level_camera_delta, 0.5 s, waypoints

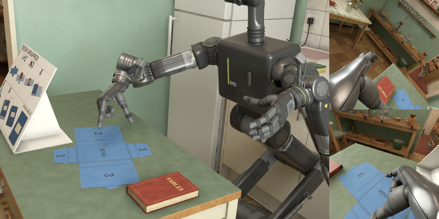R -134 490 1160, 25 86 -44, -80 -7 -60, 72, tips 15 -12 123, 15 106 124, 6 43 75, -10 40 66, -21 39 60. L 225 359 955, -95 28 12, 9 -11 99, 96, tips 15 36 106, 21 -130 107, 4 -130 108, -13 -131 105, -30 -122 87. Base. Camera 589, 2 35 94, 100 -5 0

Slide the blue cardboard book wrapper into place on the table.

R485564489504500494499t500500500i500500500m500500500r500500500l500500500 L484506497495531484500t500491507i500507506m500505505r500505504l501502502
